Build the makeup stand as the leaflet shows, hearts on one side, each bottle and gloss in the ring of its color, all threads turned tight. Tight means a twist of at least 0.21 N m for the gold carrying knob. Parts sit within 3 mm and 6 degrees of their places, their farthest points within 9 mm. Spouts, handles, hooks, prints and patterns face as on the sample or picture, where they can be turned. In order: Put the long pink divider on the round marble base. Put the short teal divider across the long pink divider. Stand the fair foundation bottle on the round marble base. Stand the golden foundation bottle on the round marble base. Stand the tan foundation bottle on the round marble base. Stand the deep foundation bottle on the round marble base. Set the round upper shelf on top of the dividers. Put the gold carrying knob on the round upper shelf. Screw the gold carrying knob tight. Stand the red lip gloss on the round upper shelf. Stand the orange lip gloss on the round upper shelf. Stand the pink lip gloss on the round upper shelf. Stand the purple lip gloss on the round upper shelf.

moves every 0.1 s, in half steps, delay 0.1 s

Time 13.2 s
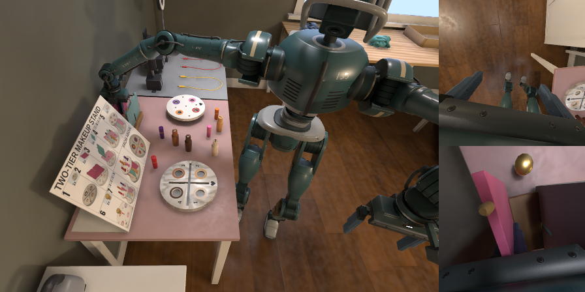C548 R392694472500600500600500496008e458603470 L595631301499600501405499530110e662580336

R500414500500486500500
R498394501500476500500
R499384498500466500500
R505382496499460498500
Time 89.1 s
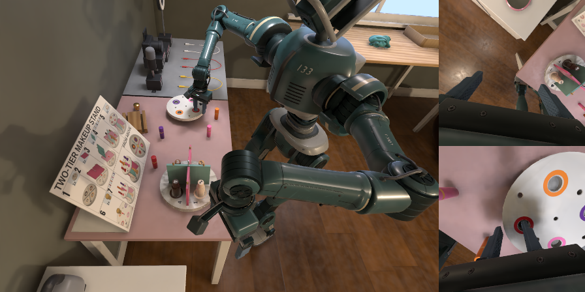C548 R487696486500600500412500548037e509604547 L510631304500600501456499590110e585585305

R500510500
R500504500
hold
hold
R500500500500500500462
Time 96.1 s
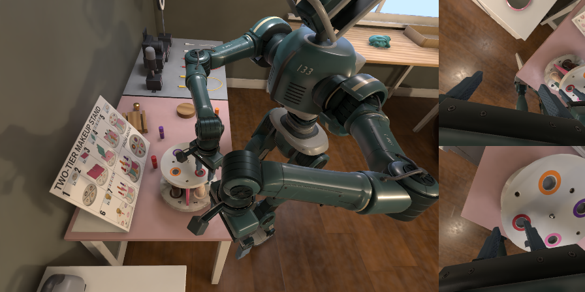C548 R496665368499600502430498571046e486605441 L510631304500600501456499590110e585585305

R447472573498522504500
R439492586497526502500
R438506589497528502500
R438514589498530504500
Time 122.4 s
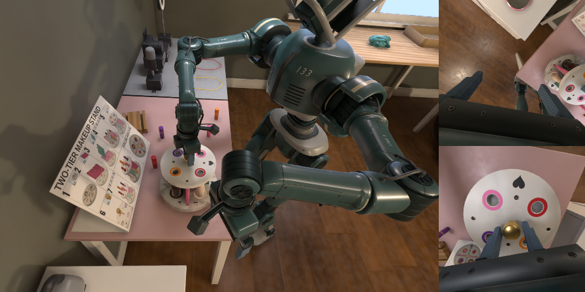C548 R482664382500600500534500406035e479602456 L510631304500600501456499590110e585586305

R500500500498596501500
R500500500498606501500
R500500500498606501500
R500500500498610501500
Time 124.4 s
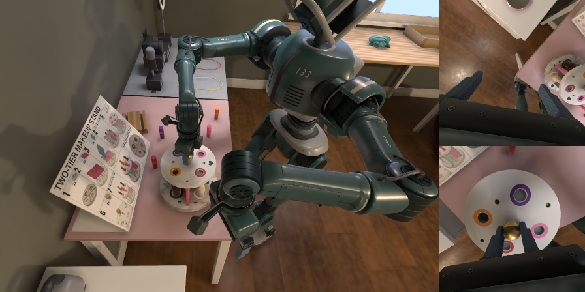C548 R482664382500600500539500592030e478601456 L510631304500600501456499590110e584586305

R500498500500606500500
R500498500498586501500
R500498500498560501500
R500498500500532500500
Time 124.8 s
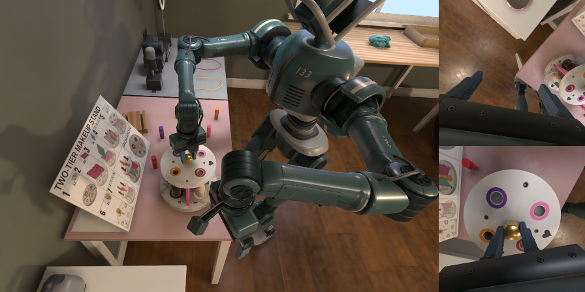C548 R482664382500600500588500547030e479601456 L510631304500600501456499590110e585586305

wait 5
R500496500
hold
hold
R500496500500480500510
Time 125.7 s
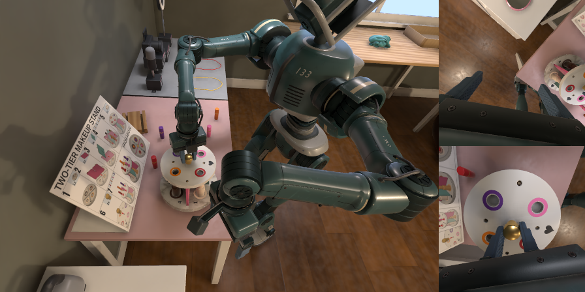C548 R482664382500600500592500538030e479601456 L510631304500600501456499590110e585586305

R500496500500456500500
R501498502500426500500
R501502502500404500500
R500502500502394499500
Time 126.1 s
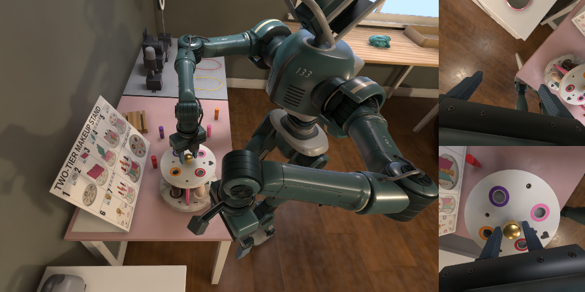C548 R482664382500600500577500564040e478601456 L510631304500600501456499590110e585586305

R500500500502390499500
R500500500500390500500
R500500500500392500500
R500500500500390500500
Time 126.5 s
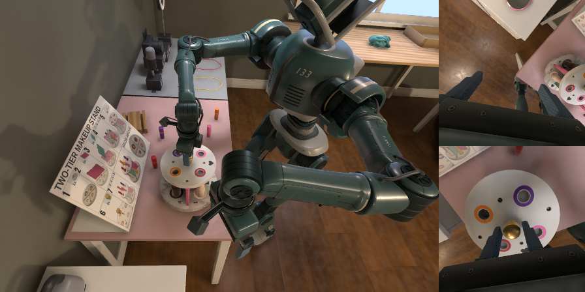C548 R482664382500600500519500598040e478602456 L510631304500600501456499590110e585586305

R500500500502392499500
R500500500502392499500
R500500500500390500500
R500500500500390500500
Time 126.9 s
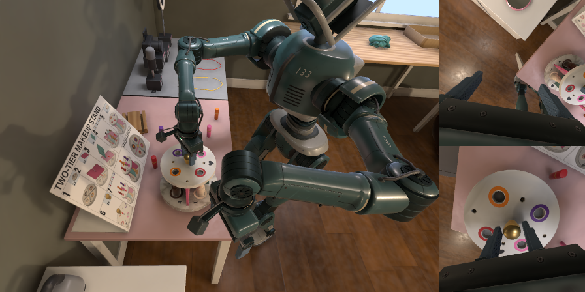C548 R482664382500600500435500576040e479602456 L510631304500600501456499590110e585586305

R500500500502392499500
R500500500502392499500
R500500500500390500500
R500500500500392500500
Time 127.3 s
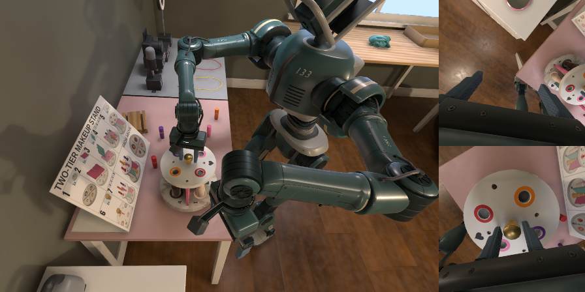C548 R482664382500600500400500505040e479602456 L510631304500600501456499590110e585586305

R500500500502392499500
R500500500502390499500
R500500500502390499500e500490500
R500500500500392500500
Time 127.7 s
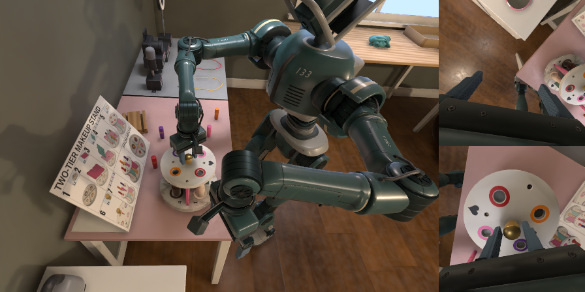C548 R482664382500600500420500440040e478602456 L510631304500600501456499590110e585586305

R500500500500392500500
R500500500502392499500
R500500500502394499500
R500500500502416499500
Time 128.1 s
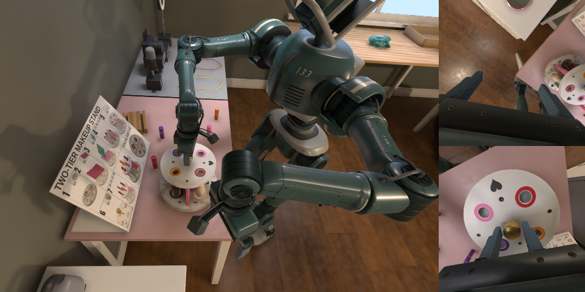C548 R482664382500600500497500400040e478601456 L510631304500600501456499590110e585586305

R500500500500442500500
R500500500500470500500
R500500500500490500500
hold
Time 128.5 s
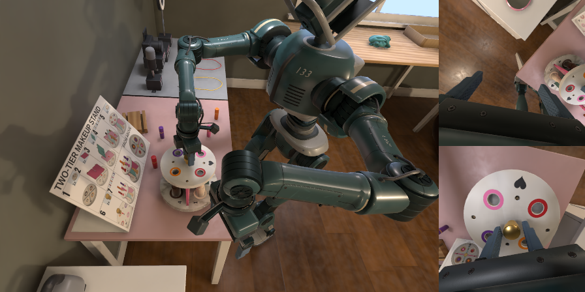C548 R482664382500600500542500409040e478602456 L510631304500600501456499590110e585586305

hold
hold
hold
R500502500
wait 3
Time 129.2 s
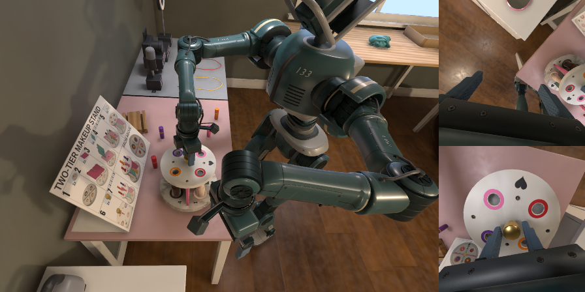C548 R482664382500600500543500410040e478602456 L510631304500600501456499590110e585586305

R500500500500520500460
R500500500500544500500
R500500500500572500500
R500500500500594500500
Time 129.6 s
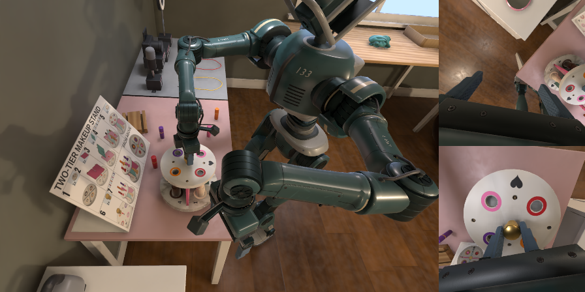C548 R482664382500600500528500404031e478602456 L510631304500600501456499590110e585586305

R500500500498606501500
R500500500498610501500
R500500500498608501500
R500500500498610501500
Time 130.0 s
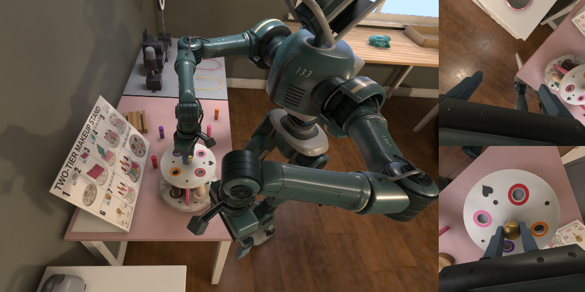C548 R482664382500600500466500406030e479602456 L510631304500600501456499590110e585586305

R500498500498608501500
R500498500498608501500
R500498500500610503500
R500498500500610503500
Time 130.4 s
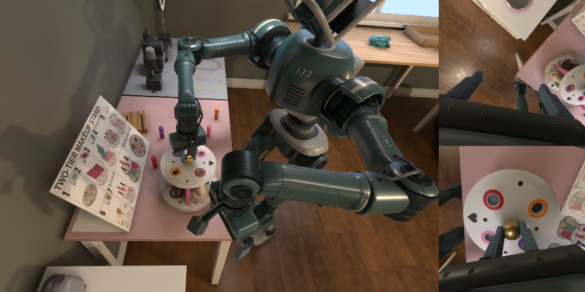C548 R482664382501600501409501458030e479602456 L510631304500600501456499590110e585586305

R500498500498610504500
R500498500498610504500e499488498
R500498500500608503500
R500498500501608502500
